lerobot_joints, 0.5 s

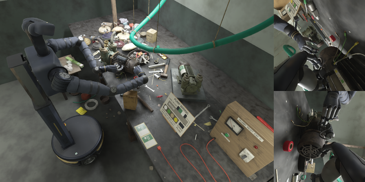R joints 56 16 -40 32 122 -63 -156, 740 -105 882, 74 49 -46, -43 87 25, 56, tips 15 11 124, 24 82 126, 7 82 125, -10 41 66, -22 39 60. L joints 73 23 -120 100 -29 -73 31, 607 50 890, 93 37 -7, -36 93 5, 38, tips 15 -20 125, 23 -73 126, 7 -73 125, -10 -40 66, -21 -39 60. Torso joints 690. Base. Camera 33 -1117 1932, 37 57 -73, 83 -55 0
{"right_j1.pos": 56.1, "right_j2.pos": 16.4, "right_j3.pos": -40.1, "right_j4.pos": 32.3, "right_j5.pos": 122.5, "right_j6.pos": -63.3, "right_j7.pos": -155.7, "right_grip.pos": 59, "right_thumb_x.pos": 15.0, "right_thumb_y.pos": 11.3, "right_thumb_z.pos": 124.2, "right_index_x.pos": 23.6, "right_index_y.pos": 82.4, "right_index_z.pos": 125.5, "right_middle_x.pos": 6.6, "right_middle_y.pos": 82.4, "right_middle_z.pos": 124.8, "right_ring_x.pos": -10.2, "right_ring_y.pos": 40.5, "right_ring_z.pos": 65.8, "right_little_x.pos": -21.5, "right_little_y.pos": 38.6, "right_little_z.pos": 59.7, "left_j1.pos": 73.4, "left_j2.pos": 22.8, "left_j3.pos": -119.8, "left_j4.pos": 100.3, "left_j5.pos": -29.4, "left_j6.pos": -73.1, "left_j7.pos": 31.0, "left_grip.pos": 39, "left_thumb_x.pos": 14.9, "left_thumb_y.pos": -20.5, "left_thumb_z.pos": 124.6, "left_index_x.pos": 23.3, "left_index_y.pos": -72.9, "left_index_z.pos": 125.6, "left_middle_x.pos": 6.5, "left_middle_y.pos": -73.5, "left_middle_z.pos": 125.4, "left_ring_x.pos": -9.9, "left_ring_y.pos": -40.1, "left_ring_z.pos": 66.1, "left_little_x.pos": -21.4, "left_little_y.pos": -39.0, "left_little_z.pos": 59.6, "t1.pos": 690.0, "forward.pos": 0.0, "left.pos": 0.0, "turn_left.pos": 0.0}

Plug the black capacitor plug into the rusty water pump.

{"right_j1.pos": 56.1, "right_j2.pos": 16.5, "right_j3.pos": -40.1, "right_j4.pos": 32.4, "right_j5.pos": 122.5, "right_j6.pos": -63.3, "right_j7.pos": -155.6, "right_grip.pos": 59, "right_thumb_x.pos": 15.1, "right_thumb_y.pos": 10.9, "right_thumb_z.pos": 124.3, "right_index_x.pos": 24.3, "right_index_y.pos": 83.0, "right_index_z.pos": 125.3, "right_middle_x.pos": 6.6, "right_middle_y.pos": 82.6, "right_middle_z.pos": 124.8, "right_ring_x.pos": -10.2, "right_ring_y.pos": 40.5, "right_ring_z.pos": 65.3, "right_little_x.pos": -21.1, "right_little_y.pos": 39.1, "right_little_z.pos": 59.4, "left_j1.pos": 72.4, "left_j2.pos": 22.8, "left_j3.pos": -119.9, "left_j4.pos": 99.4, "left_j5.pos": -32.4, "left_j6.pos": -73.7, "left_j7.pos": 34.2, "left_grip.pos": 27, "left_thumb_x.pos": 14.9, "left_thumb_y.pos": -26.5, "left_thumb_z.pos": 124.6, "left_index_x.pos": 23.3, "left_index_y.pos": -66.9, "left_index_z.pos": 125.6, "left_middle_x.pos": 6.5, "left_middle_y.pos": -68.5, "left_middle_z.pos": 125.4, "left_ring_x.pos": -9.9, "left_ring_y.pos": -40.1, "left_ring_z.pos": 65.5, "left_little_x.pos": -21.1, "left_little_y.pos": -39.0, "left_little_z.pos": 59.6, "t1.pos": 689.6, "forward.pos": 0.0, "left.pos": 0.0, "turn_left.pos": 0.0}
